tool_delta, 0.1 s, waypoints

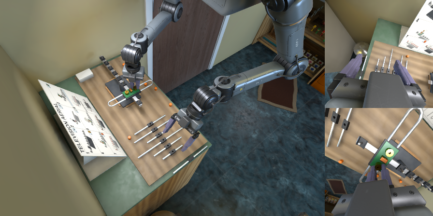R -106 827 660, 0 100 0, -99 0 13, 17. L 81 760 340, -47 76 -44, -68 0 73, 94. Base. Camera 967, 3 84 54, 100 -4 0

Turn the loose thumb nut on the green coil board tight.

R501499500500500501483 L501501500499499500500 B501500500
